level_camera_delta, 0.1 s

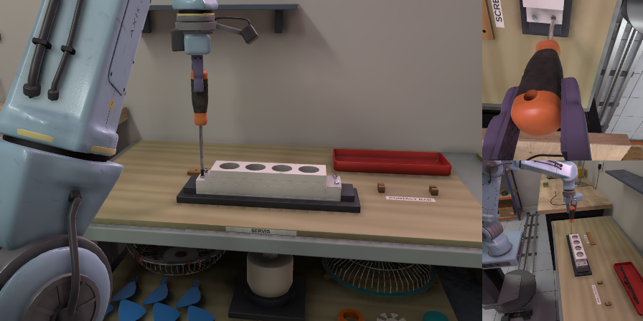R -76 131 814, 0 100 0, 15 0 -99, 31. Base. Camera 367, 0 32 95, 100 1 0

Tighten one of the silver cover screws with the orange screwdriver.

R500501500500501500469 B500500500
